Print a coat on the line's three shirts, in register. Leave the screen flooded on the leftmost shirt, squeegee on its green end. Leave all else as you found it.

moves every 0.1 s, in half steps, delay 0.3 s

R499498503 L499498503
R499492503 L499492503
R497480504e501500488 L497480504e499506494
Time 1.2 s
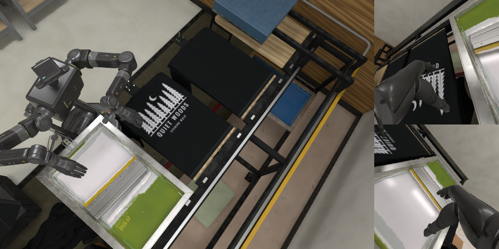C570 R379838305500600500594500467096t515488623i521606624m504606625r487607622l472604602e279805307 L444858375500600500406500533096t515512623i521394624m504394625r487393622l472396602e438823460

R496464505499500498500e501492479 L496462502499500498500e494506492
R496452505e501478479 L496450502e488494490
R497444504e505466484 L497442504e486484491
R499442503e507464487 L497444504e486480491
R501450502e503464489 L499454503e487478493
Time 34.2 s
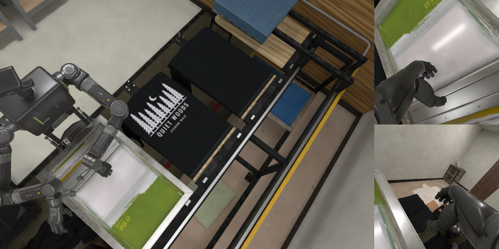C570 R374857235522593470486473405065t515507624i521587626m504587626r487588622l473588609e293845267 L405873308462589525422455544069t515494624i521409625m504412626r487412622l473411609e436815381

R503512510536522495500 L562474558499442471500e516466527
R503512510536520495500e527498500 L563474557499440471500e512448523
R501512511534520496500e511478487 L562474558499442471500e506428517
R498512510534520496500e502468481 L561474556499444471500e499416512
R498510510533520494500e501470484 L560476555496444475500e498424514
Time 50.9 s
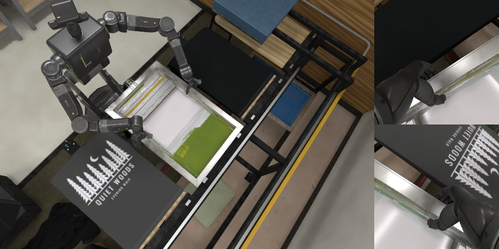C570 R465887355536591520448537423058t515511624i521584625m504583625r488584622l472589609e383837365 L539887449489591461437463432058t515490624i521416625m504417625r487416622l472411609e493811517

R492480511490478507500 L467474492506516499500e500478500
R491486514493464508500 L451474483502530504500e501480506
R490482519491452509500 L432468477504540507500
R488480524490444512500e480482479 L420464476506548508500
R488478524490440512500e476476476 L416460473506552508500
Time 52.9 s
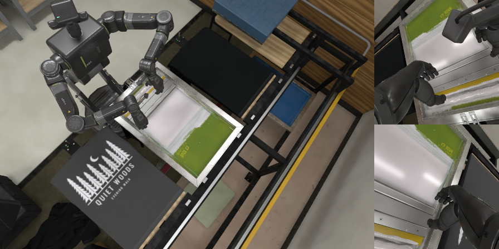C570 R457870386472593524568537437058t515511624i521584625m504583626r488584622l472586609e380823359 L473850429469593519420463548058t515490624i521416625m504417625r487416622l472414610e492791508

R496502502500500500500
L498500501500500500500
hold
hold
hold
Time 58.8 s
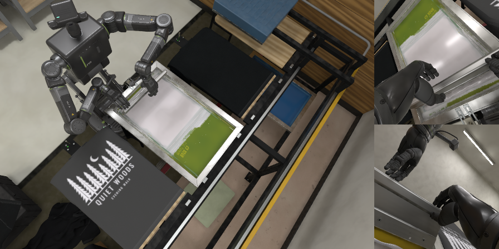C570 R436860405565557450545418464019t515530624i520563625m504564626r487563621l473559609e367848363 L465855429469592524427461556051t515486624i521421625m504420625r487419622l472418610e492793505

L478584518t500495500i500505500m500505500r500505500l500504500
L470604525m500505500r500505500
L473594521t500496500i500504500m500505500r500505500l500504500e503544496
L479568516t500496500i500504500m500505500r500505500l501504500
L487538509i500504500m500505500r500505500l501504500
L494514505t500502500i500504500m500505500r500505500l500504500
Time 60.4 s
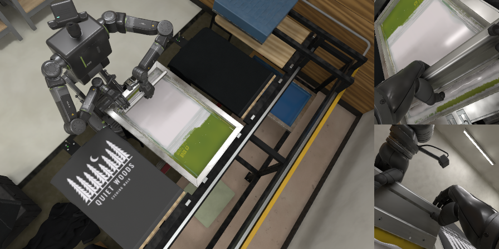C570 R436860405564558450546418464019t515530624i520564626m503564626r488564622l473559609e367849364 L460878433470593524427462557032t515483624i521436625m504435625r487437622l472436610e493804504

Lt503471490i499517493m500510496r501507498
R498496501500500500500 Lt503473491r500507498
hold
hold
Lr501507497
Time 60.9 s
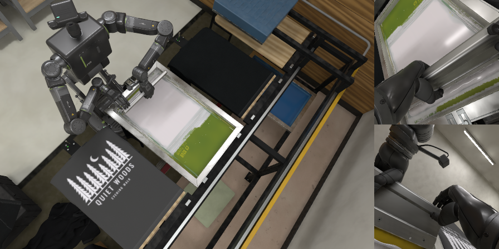C570 R436861405564558450546419464019t515530624i520564626m503564625r488564622l473559609e367849364 L459878433470592524428462558021t515474623i521439624m504438625r488438622l472439610e493804504

R498496501500500500500
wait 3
Rt504533486m501489496r500495498
R496498502t503529488i500484494m501492496r500497499l500502501
Rt501512496i500497498m501501499r500504500l499510501
Rt500493500i500509500m501509500r500508500l499514501
Rt500487500i500512500m500509500r500513500l499516500
Rt500485500i500513500m500511500l501510499
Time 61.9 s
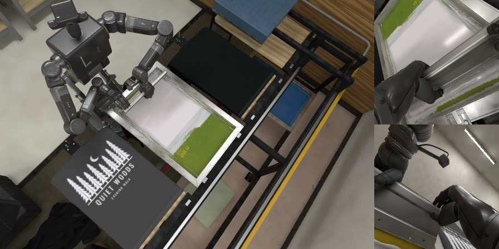C570 R436860404564559451546419464019t515530624i521563626m503564625r488563622l472561610e367849363 L459878433470592524428462558020t515474623i521439624m504438624r488438621l472439610e493804504

Rt500491500i500506500m500506500l501506499
Rt500498500l501502499
Ri500499500
R494500492499504498500e488506499 Lt502473490r500506498
R484500477496510497500e470516500
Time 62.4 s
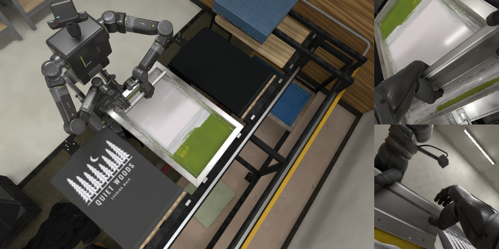C570 R436860405564559450546419464045t515517624i521577625m504576625r488577622l472578609e367849363 L459878433469592524428461557020t516474623i521439624m504438624r488438621l472439610e493805504

R467496454497520499500e441528499
R452492433500530500500e418536502
R448482417500532500500e406528501 L492494506498498496500
R451472410499530498500e407516499 L488476508494500492500
R460460410499526498500e415504497 L477466516484502479500
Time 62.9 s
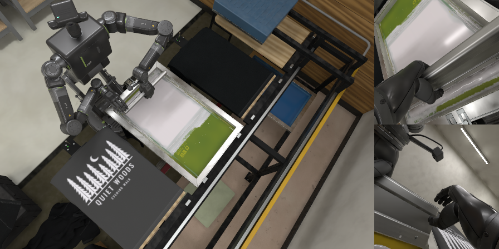C570 R432860398559558444542418460044t515517624i521576625m504577625r488577622l473579609e361852363 L459878433469592524428461557020t515474623i521439624m504438624r487438621l472439610e493805504

R466452412499522498500e423498499 L461466529470506464500
R473456422500518500500e437496501 L450482539468508460500
R480466443498514501500e458500501 L451492536472506467500
R488478468e477500503 L467508524484504481500
L487522509494502492500
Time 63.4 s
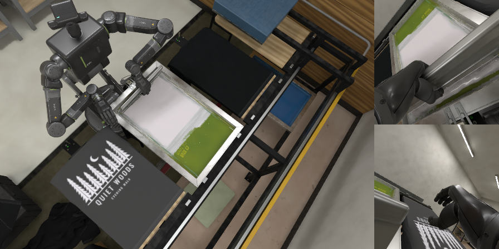C570 R421852374544558431531418451044t515517624i521576625m504577625r488577622l473579609e338855363 L454874438487598511425483564020t516474623i521438624m504438624r487439621l472439610e493802506

L499520503t500473491i499517494
L502508499
hold
hold
hold
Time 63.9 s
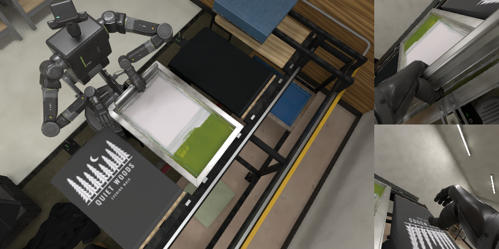C570 R418848368541558429529418451044t515517624i521576625m504577625r488577622l473579609e332855363 L449877441499600501425499566020t516474623i520439625m504439624r487440621l472439610e492807503

hold
Lt499473490i500517493r501504499
R503500501
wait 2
R500498500 L503502501
L512500492505500504500
L529500478506500508500
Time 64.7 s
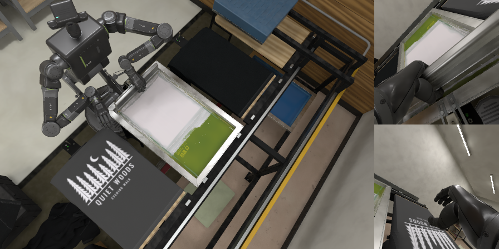C570 R419848368541557429529418451044t515517624i521576625m504577625r488577622l473579609e332855364 L449877441499600501425498566020t516474623i520439625m504439624r487440621l472439610e492807503

L557502457505500506500
L578502442505500504500e501486511
L586500435e500484500
L588500432501500502500e499492494
L585502434t498472491e497498486
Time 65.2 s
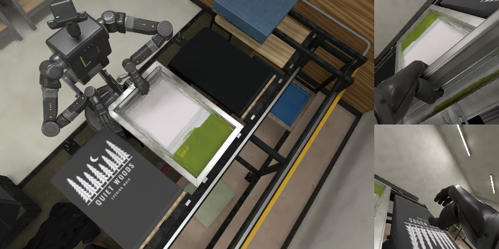C570 R418848368541557429529418451044t515517624i521576625m504577625r488577622l473579609e332855363 L456877435495600505426493566020t516474623i520439624m504439624r487440621l472439610e493806505

L584500436e496496479
L584502436e496500475
L586502435e495506469
L586502435e492510459
L584502436495500496500t499470489i500514494m500506497e490510455
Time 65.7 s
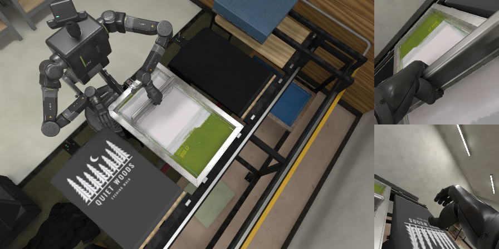C570 R418848368541557429529418451044t515517624i521576625m504577625r488577622l473579609e332854364 L480877416492600506426490566020t515476624i520440624m504440624r488441621l472439610e492803501

L584502436494500492500e489510456
L579502439493500490500e488518455
L577502440493500490500e485520454
L577502440493500490500e481522451
L580502441493500490500e476522445
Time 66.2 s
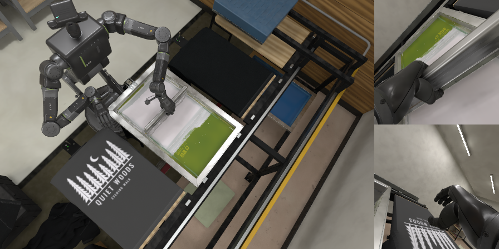C570 R418848368541557429529418451044t515517624i521576625m504577625r488577622l473579609e332855364 L501877399495600504426494567020t515475623i520440624m504440624r488441621l472439610e490805490

L578502442493498490500e471526439
L576502443492498488500e464532435
L572500443492500488500e455536426
L556478455487500484500e469514453
L538448469482500478500e494486489
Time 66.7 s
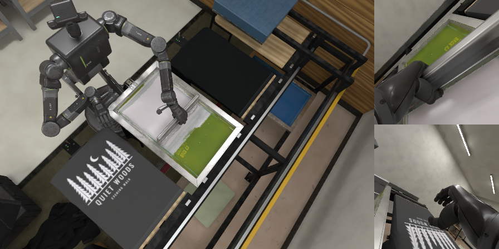C570 R418848368541558429529418451044t515517624i521576625m504577625r488577622l473579609e332855364 L520877385501600499425502566020t515475623i520440624m504440624r488440621l472439610e485810479

L531454477481500476500t500472490i500516494e501488497
L529492478486500482500e480518479
L519526485493500490500e473534469
L507530492e480528479
L498522501e493514495
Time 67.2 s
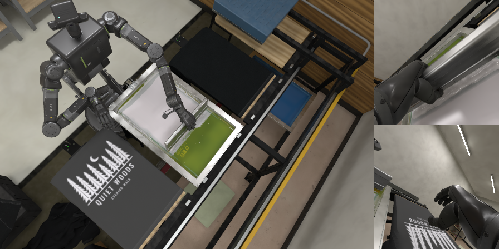C570 R419848368541558429529418450044t515517624i521576625m504577625r488577622l473579609e332855364 L533872375516598488427520565020t514475623i520440624m504439624r488440621l472439610e479812470

L491516509e503508505
L485518515501500502500e508506512
L480526517505500506500e507506510
L475534522508500512500e510506511
L470542525512498514500e506506508
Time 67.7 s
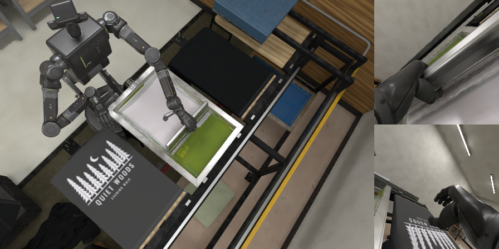C570 R418848368541557429529418451044t515517624i521576625m504577625r488577622l473579609e332855364 L534877373520597484428525565020t515474623i520439625m504439624r487439621l472439610e476817467

L473542523512498514500t504473490i500517494m501508498r501505498
L481542516
hold
Lr500505498l500501499
L486542512
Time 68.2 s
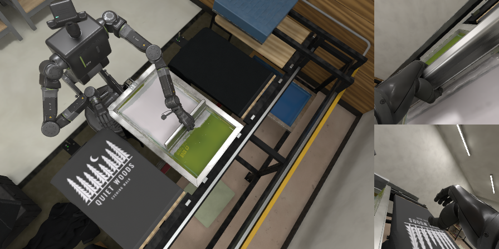C570 R418848368541557429529418451044t515517624i521576625m504577625r488577622l473579609e332855364 L531878376516598488427520565020t515471623i521435625m504436625r488437622l472439610e478815469

L466546526506500512500
L442552546507500514500r500504499l501501500
L424554562
L418554567509498513500
L418552567510498515500e525500552
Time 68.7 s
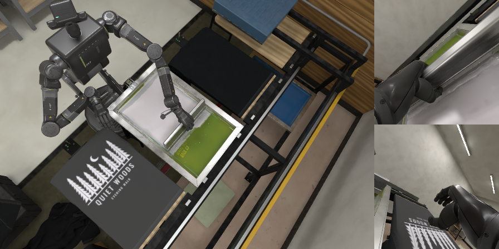C570 R418848368541557429529418450044t515517624i521576625m504577625r488577622l473579609e332855364 L528878378516598488427520566020t516470623i521434625m504434625r487435621l472439609e480815471

L420552566e520502548
L420552568509500518500e518504547
L420552568e514508540
L419550569e511510535
L419550569511498517500e509514536
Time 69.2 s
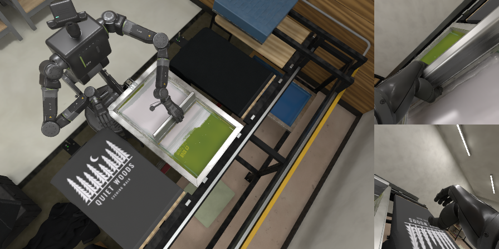C570 R418848368541557429529418451044t515517624i521576625m504577625r488577622l473579609e332855364 L512878391516598489427519566020t516469622i521433626m504434626r487435622l472439609e488810486

L420550571e508516532
L419548569e507516530
L418548572511500517500e506516529
L419546569e504518525
L420544571511498517500e503520523
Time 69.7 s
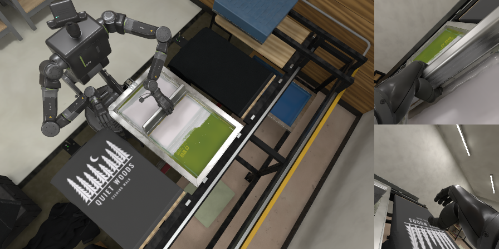C570 R418848368541557429529418451044t515517624i521576625m504577625r488577622l473579609e332855364 L495878404514598490427517566020t516469622i521433626m504434626r487435622l472439609e491808496

L420544571511498517500e503518519
L421542570e501520515
L420542568511500517500e502518512
L421540570511500517500e501520511
L421540570511500517500e499526507
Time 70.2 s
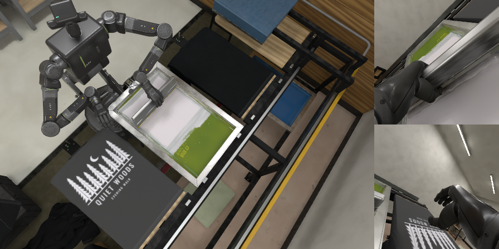C570 R418848368541557429529418451044t515517624i521576625m504577625r488577622l473579609e332855364 L476878419512599492426515566020t516469622i521433626m504434626r487435622l472439609e493808503

L420538571511498517500e501528506
L421538570511498517500e497532499
L432536560e498530496
L446536548510500515500e496530497
L471528531e498520505
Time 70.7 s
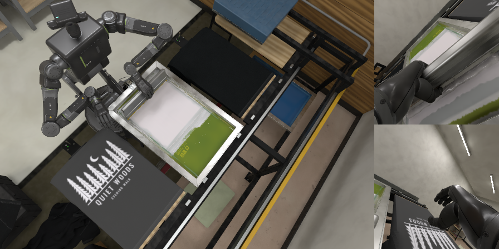C570 R418848368541557429529418451044t515517624i521576625m504577625r488577622l473579609e332855363 L461878431510599494426511566020t516469622i521433626m504434626r487435622l472439609e493809504

L489516517e500504509
L503508505e502494512
L509502500506498512500e504488516
L507500501
L504500503
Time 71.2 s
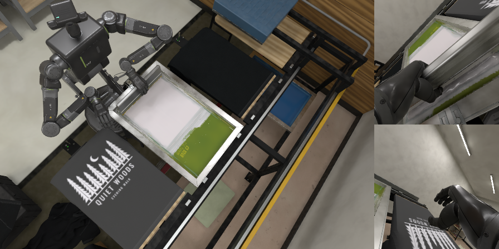C570 R418849368541558429529418450044t515517624i521576625m504577625r488577622l473579609e332855363 L454877437506600496426507567020t516470623i521434626m504434626r487435622l473439609e492811503

hold
hold
L503496501500500504500t501484495i499511497m500505498r500502499
L505488497501500506500t500497500i500502500m500501500r500501500
L509480495t500501500i500499500m500499500r500499500l500499500
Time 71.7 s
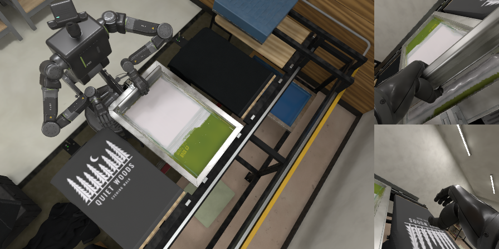C570 R418848368541557429529418451044t515517624i521576625m504577625r488577622l473579609e332855363 L455877436502600499426502567020t516471623i521436625m505436626r487437622l473440609e493809504

L508472494t500501500i500498500m500498500r500498500l500498500
L508464494496500497500t500500499i500497500m500497500r500497500l500497500
L510458493493500495500t500502500i500498500m500497500r500497500l500497500
L512454492490500489500t500504501i500496500m500495500r500494500l500491500
L512458494489498488500l498490500e502478504
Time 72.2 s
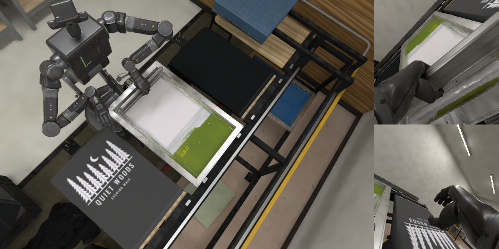C570 R419848368541557429529418451044t515517624i521576625m504577625r488577622l473579609e332855364 L456872435500600499426501567025t516473623i521433626m504434626r487435621l473438609e493805506

L511466494486500487500l500492500e497480499
L508474494486500487500e500490500
Lt499500500
L500496500
Lr501500500
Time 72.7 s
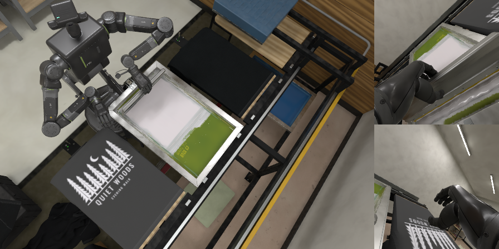C570 R419848368541557429529418451044t515517624i521576625m504577625r488577622l473579609e332855363 L460863433509599490426514566033t516477624i521429626m504429626r487429621l472427609e493801507

hold
L499498503499500498500t500498500i500502499m500504499r500503500l500503500
Lt500496500m500506499r500505500l500505500
Lt500496500i500501500r500505500l500505500
Lt500496500i500499500m500502500r500505500l500505500
Lt500495499i500502500l500501500
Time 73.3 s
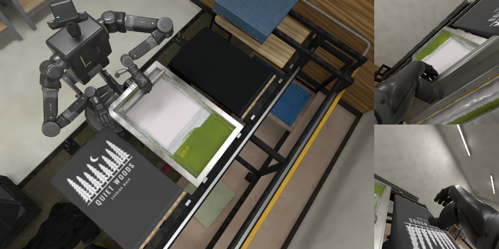C570 R419848368541558429529418451044t515517624i521576625m504577625r488577622l473579609e332855364 L460862432512598487426518565031t515476624i521430625m504431625r487430622l473428609e493801507

Lt502482495i500509498m500504499l500501500
Lt503470489i499515496m500508497r500505498l500502500
Lt504467487i499515495m500509496r501506498
L504500498501500502500t503467487i499516495m500510496
L513502491510500511500l501504500
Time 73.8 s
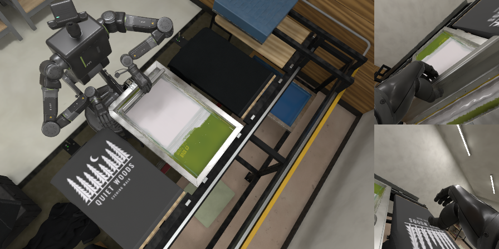C570 R419848368541557429529418451044t515517624i521576625m504577625r488577622l473579609e332855364 L460862433512598488427517566024t515472624i521433625m504434625r487434622l472431609e493801507

L524506481521502518500
L532512475525502526500
L535516473525500526500
L534520474523498527500
L532522475525498526500e499498480
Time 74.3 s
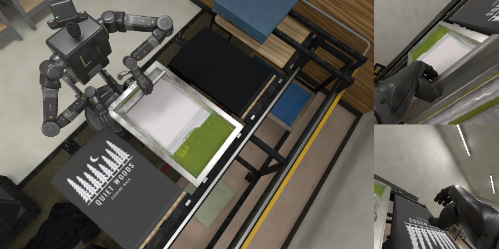C570 R418848368541557429529418451044t515517624i521576625m504577625r488577622l473579609e332855364 L463864430500600500427500568022t515471624i520434625m504434625r488434622l472432610e493799508

L531526477522500525500
L529530478524500524500
L527534479524498524500
L524536481523498522500
L521538484523500522500t503469488m501511496r500508497l501504499
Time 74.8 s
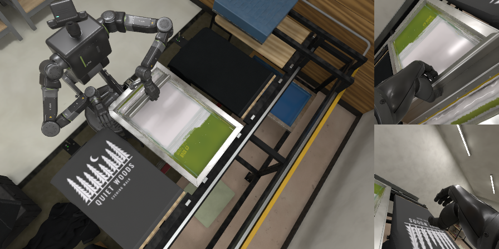C570 R419848368541557429529418451044t515517624i521576625m504577625r488577622l473579609e332854364 L470868424478596520430470565023t515471624i520433625m504434625r488433622l472432610e492799505

L518538486520500521500
L510526493513500511500
Li500518494m500513494r501510497l500501500
hold
hold
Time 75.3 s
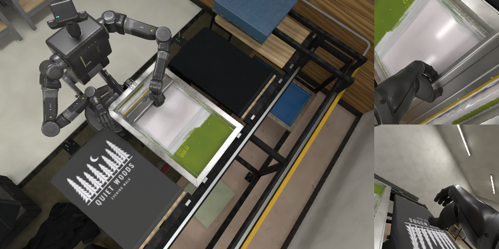C570 R419849368541558429529418450044t515517624i521576625m504577625r488577622l473579609e332854364 L475877420456581539441441555023t515471623i520432625m504433626r487432623l473434609e490807492

R503500501504502498500t500494500i500506500m500506500r500506500l500504500e507514505 L499512503t501484496i500509498m500507498r501505498l500501500
R508500498506504499500t500489500i500511500m500511500r500511500l500509501e513522511 L502522499t500499500i499500500m501500500r499500500l501500500e501504497
R514502497512508498500e520532521 L504526498t500501500i500499500m500499500r500499500l500499500
R520502494517512498500m500505500e529536530 L504520498t500501500i500500499m500499500r500499500l500499500
R525508492523514497500l500502499e541546540 L507512496t500499499i500499499m500498499r500498499l500498500
